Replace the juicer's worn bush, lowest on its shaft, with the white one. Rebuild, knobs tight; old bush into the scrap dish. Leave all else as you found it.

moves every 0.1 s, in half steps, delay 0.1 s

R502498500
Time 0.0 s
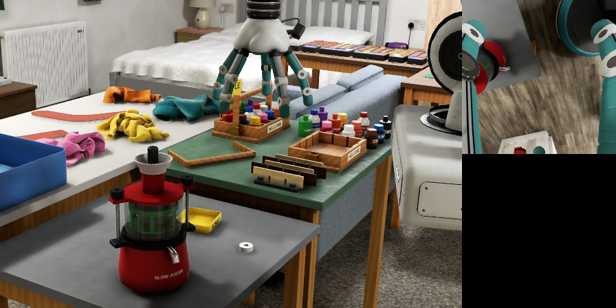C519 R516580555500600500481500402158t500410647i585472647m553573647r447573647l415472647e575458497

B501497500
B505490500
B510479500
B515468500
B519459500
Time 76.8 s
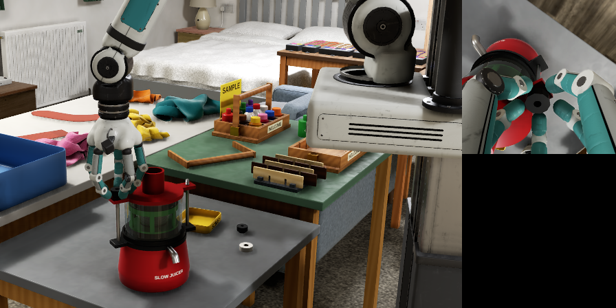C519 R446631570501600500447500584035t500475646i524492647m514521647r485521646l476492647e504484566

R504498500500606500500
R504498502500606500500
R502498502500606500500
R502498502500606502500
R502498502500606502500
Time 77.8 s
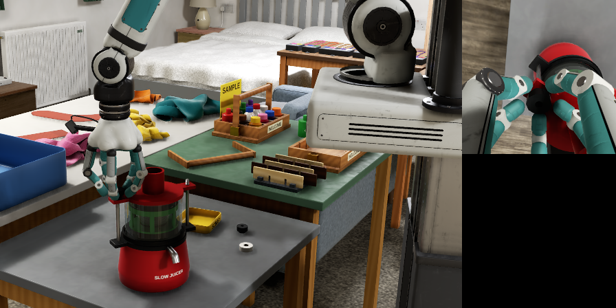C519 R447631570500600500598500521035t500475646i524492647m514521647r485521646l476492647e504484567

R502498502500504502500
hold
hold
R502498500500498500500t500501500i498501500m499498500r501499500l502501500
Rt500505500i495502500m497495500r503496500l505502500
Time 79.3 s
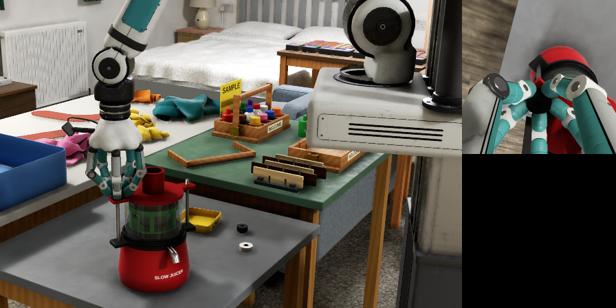C519 R447631570500600500585500552021t500481646i518494646m511515647r489515646l482494647e504484567

R502496502500394500500t500519488i474509482m483477481r515479482l527509481
R502496502500394500500t500520488i473509481m483476480r516478482l528509480
R502496502500394500500
R502496502500394500500
R502494502498394500500
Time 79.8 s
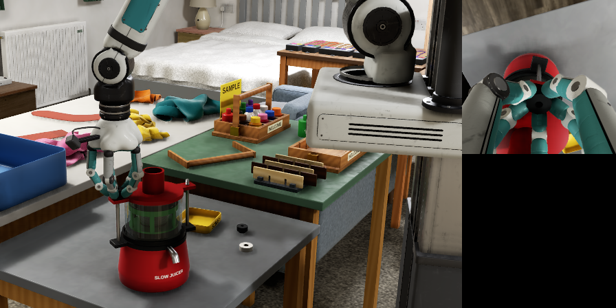C519 R447631570500600500505500600021t500481646i518494646m511515646r490515646l482494646e504484567

R502494502498394500500
R502494502500394500500
R502494502500394500500
R502494502500394500500
R502494502500394500500
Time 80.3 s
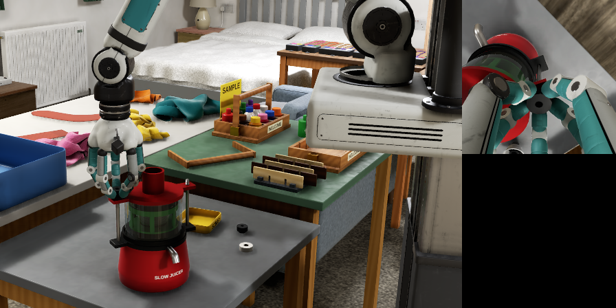C519 R447631570500600500421500561021t500481646i518494646m511515646r490515646l482494646e504484567

R502494502500394500500
R502494502500394500500
R502494502500394500500
R502494502500394500500
R502494502500394500500
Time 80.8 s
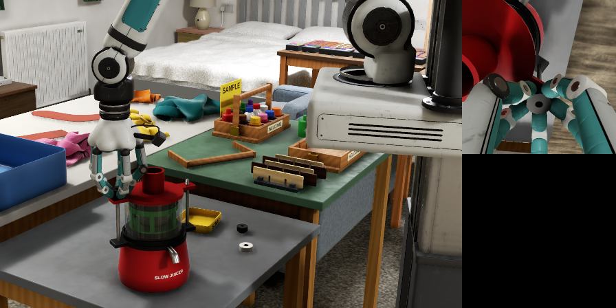C519 R447631570500600500405500469021t500481646i518494646m511515646r490515646l483495646e504484567

R504494502500394500500r515477482l528507480
R504494502500394500500
R502494502500394500500
R502494502500394500500
R502492502500394500500
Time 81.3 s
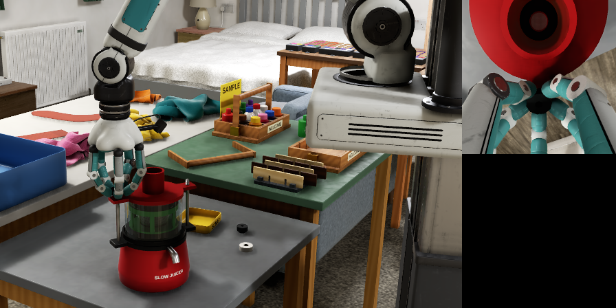C519 R447631570500600500472500404021t500481646i518494646m511515646r489515646l483494646e504484567

R502492502500394500500
R502492502500394500500
R502492502500394502500
R502492502498394502500
R502492502500394500500
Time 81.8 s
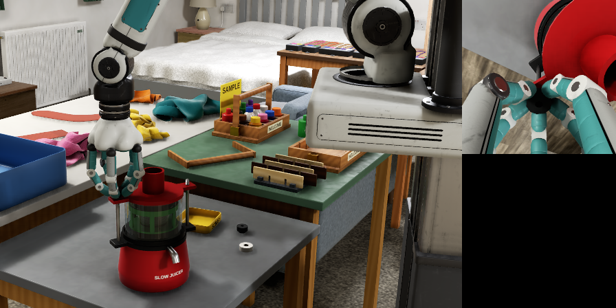C519 R447631570500600500563500423021t500481646i518494646m511515646r489515646l483494646e504484566

R502492502500400500500
R502492502500436500500
hold
hold
hold
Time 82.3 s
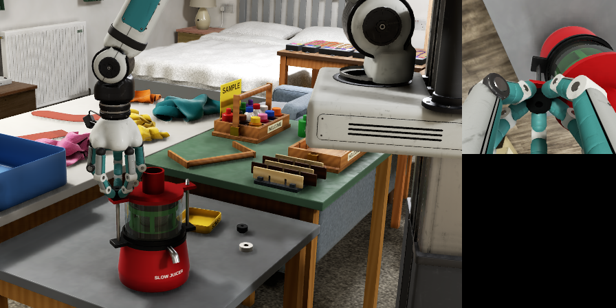C519 R447631570500600500598500479021t500481646i518494646m511515646r489515646l483494646e504484567

R502498502500500500500
hold
Rm483476481r516478482l528509481
hold
Rt500512494i483506490m489485490r510486491l518506490
R502494502t500502499i497501499m498497499r502497499l503501499
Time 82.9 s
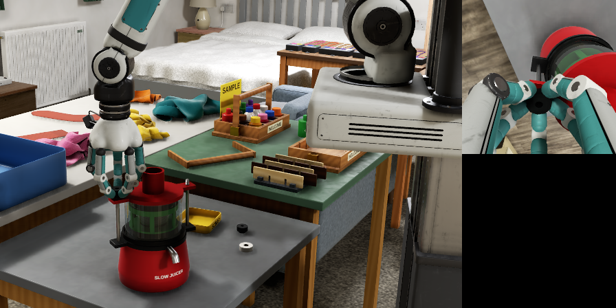C519 R447631570500600500598500479021t500481646i518494646m511515646r489515646l483494646e504484567

R502492502500502500500t500499500i501500500m500501500r499500500l500499500
Rl500499499
R502494502500502502500t500500499i500500499m500500499r500500499l500499499
R502496500t500499499i500500499m500500499r500500499
R502498500500506500500t500496499i503499499m502502499r498502499l497499499
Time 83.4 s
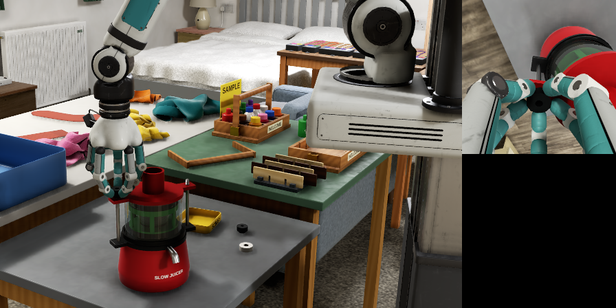C519 R447630570500600500597500477026t500479646i520494647m512517647r488517647l480493647e505484567

R500498500500518500500t500496500i504499500m502503499r498503499
R500498500498538500500t500498501i503499500r498502500
R502498502498568500500m502502500l498500500
R502498502500594500500r499501501l498500501
R502498502500604500500t500499500
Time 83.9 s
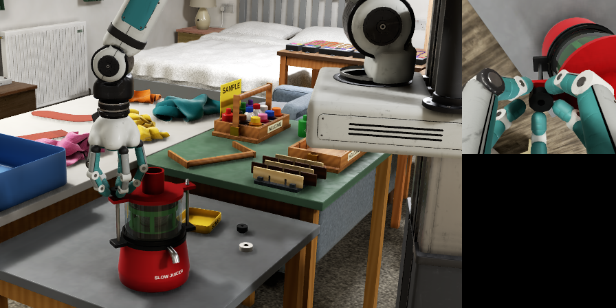C519 R446630570500600500587500450032t500476646i523493646m514520646r486519646l478492646e505484567

R502500500500606500500
R504500502500606500500
R504498502500606500500
R502498502500606500500
R502498502500606500500
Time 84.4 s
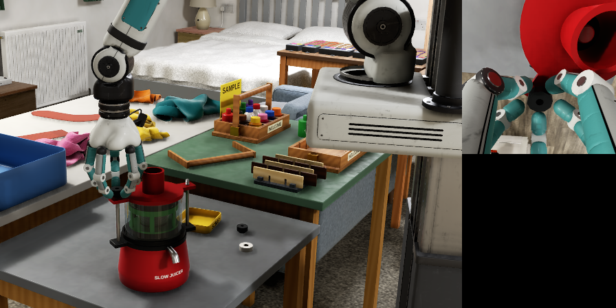C519 R446630570500600500509500400034t500475646i524493646m515520646r485520646l476492647e504484566

R502498502500606500500
R502498502500606500500
R502498502500606500500
R502500502500606500500
R502500502500606502500
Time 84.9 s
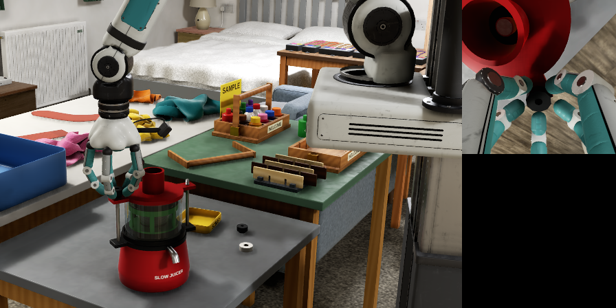C519 R446630570500600500423501436034t500475646i524493646m515520646r485520646l476492647e504484566

R502498502500606502500
R502498500498606500500
R502498500498606500500
R502498502500606500500
R504498502500606500500
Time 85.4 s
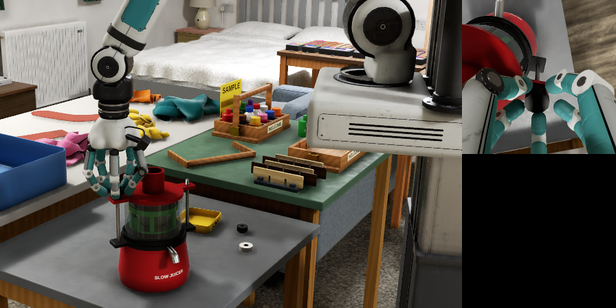C519 R446631570500600500404500528034t500475646i524493646m515520646r485520646l476492647e504484566

R504498502500606500500
R502498502500606500500
R502498502500606502500
R502500502500606502500
R502498502500606500500
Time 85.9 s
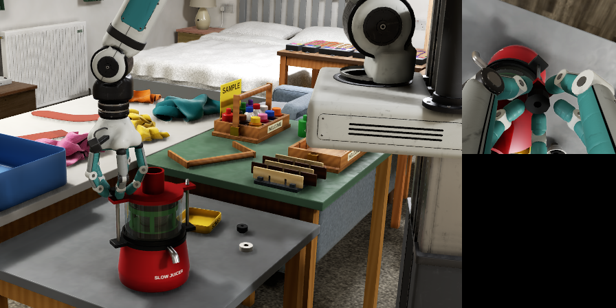C519 R446631570500600500469500595034t500475646i524493646m515520646r485520646l476492647e504484566

R502498502500606500500
R502498502500606500500
R504500502500606500500
R504498502500606500500
R504498502500606502500
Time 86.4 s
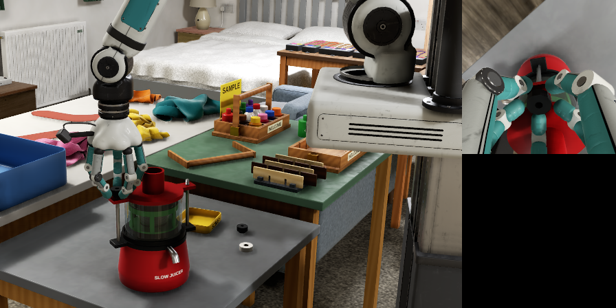C519 R446631570500600500561500579034t500475646i524493646m515520646r485520646l476492647e504484566

R504498502500606502500
R504498502500590500500
R502498502500550500500
R502498502500516500500
hold
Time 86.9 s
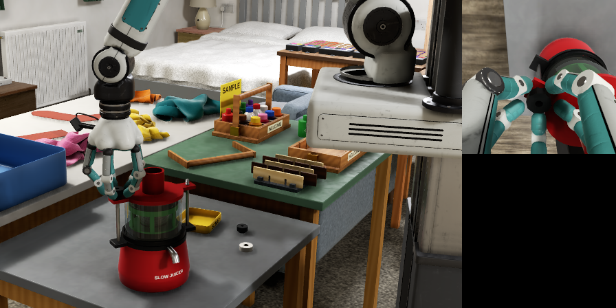C519 R447631570500600500599500511034t500475646i524493646m515520646r485520646l476492647e504484567

hold
Rt500502500i498500500m499498500r502498500l503501500
Rt500504500i496501500m497497500r503496500l505502500
R502498502500498500500t500504500m497497500r503496500
Rt500504500i496501500m497496500r503496500l505502500
R502500502500496500500t500504500i496501500m497496500r503496500l505502500
